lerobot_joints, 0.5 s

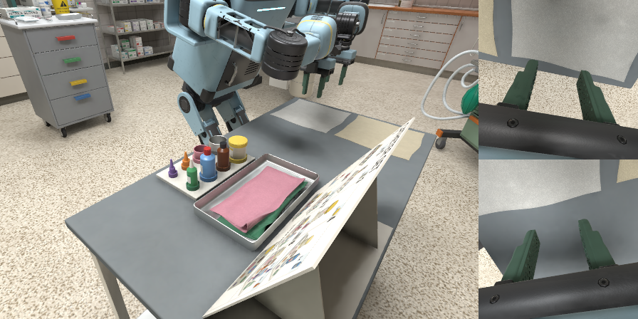R joints 103 10 -87 114 78 -97 13, 348 20 137, 1 -2 -100, 100 -1 1, 46. L joints 113 56 -97 136 82 -85 -10, 349 214 138, 0 0 -100, -100 1 0, 46. Torso joints 411. Base. Camera 743 -914 472, -51 67 -54, 78 62 3
{"right_j1.pos": 102.8, "right_j2.pos": 10.1, "right_j3.pos": -86.7, "right_j4.pos": 114.1, "right_j5.pos": 78.2, "right_j6.pos": -97.3, "right_j7.pos": 13.3, "right_grip.pos": 42, "left_j1.pos": 112.7, "left_j2.pos": 56.0, "left_j3.pos": -96.5, "left_j4.pos": 136.5, "left_j5.pos": 81.9, "left_j6.pos": -85.2, "left_j7.pos": -9.5, "left_grip.pos": 42, "t1.pos": 411.2, "forward.pos": 0.0, "left.pos": 0.0, "turn_left.pos": 0.0}

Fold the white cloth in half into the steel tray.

{"right_j1.pos": 102.8, "right_j2.pos": 10.2, "right_j3.pos": -86.7, "right_j4.pos": 114.2, "right_j5.pos": 78.2, "right_j6.pos": -97.3, "right_j7.pos": 13.3, "right_grip.pos": 42, "left_j1.pos": 112.7, "left_j2.pos": 55.9, "left_j3.pos": -96.5, "left_j4.pos": 136.5, "left_j5.pos": 81.9, "left_j6.pos": -85.3, "left_j7.pos": -9.4, "left_grip.pos": 42, "t1.pos": 411.2, "forward.pos": 0.0, "left.pos": 11.7, "turn_left.pos": 0.0}
